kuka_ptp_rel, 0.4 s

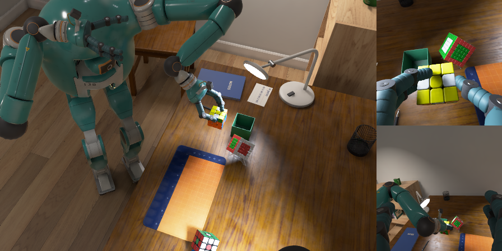R joints 96 39 -10 136 64 -76 136, 393 48 497, 42 90 -9, 89 -43 -12, 126, tips 0 -75 146, 12 74 147, -12 74 147. L joints 120 82 -101 133 -127 94 24, 504 331 151, 52 49 -70, 58 -80 -13, 40, tips 0 30 145, 12 -17 144, -12 -36 147. Torso joints 390. Camera 1262 -156 1136, -58 28 -76, 43 90 1

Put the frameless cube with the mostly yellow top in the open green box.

L: PTP_REL {A1 -0.08, A2 9.99, A3 0.23, A4 4.83, A5 -1.98, A6 -3.13, A7 -5.67}
L: GRIP(25.0)
